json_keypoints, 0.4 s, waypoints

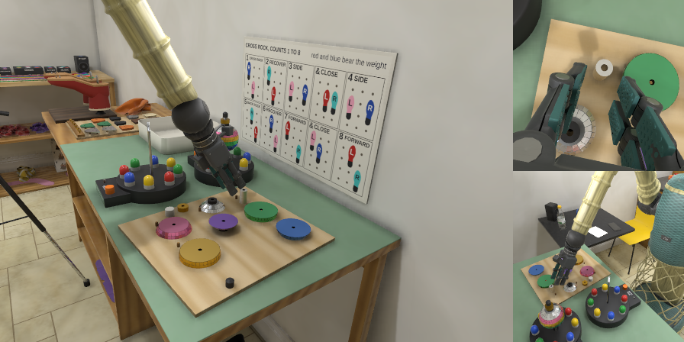R 781 -225 901, 49 -8 -87, -17 -98 -1, 38. Camera 214 -872 1305, 66 64 -39, 71 -70 5
{"arm": {"points": [722.0, -214.9, 1004.8, 786.3, -196.4, 901.1, 776.3, -253.2, 900.8]}}

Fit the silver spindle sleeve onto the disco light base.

{"arm": {"points": [744.4, -220.1, 966.0, 808.5, -204.1, 862.2, 798.8, -256.9, 862.0]}}
